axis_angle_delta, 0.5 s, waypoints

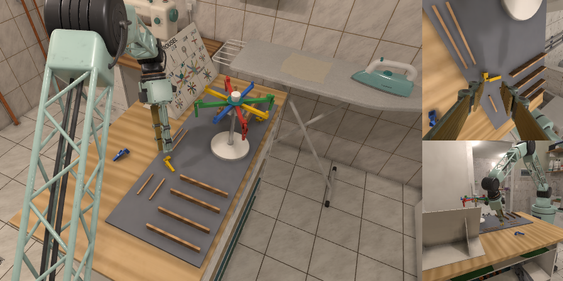R 758 80 930, -48 -27 -84, -53 -67 52, 43. Base. Camera 70 -247 1726, 68 15 -72, 24 -97 3

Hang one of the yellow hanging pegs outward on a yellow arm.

position: 1.0 1.1 0.2; rotation: -0.79 -0.17 -0.59 40.4
base: 0.0 0.0 0.0
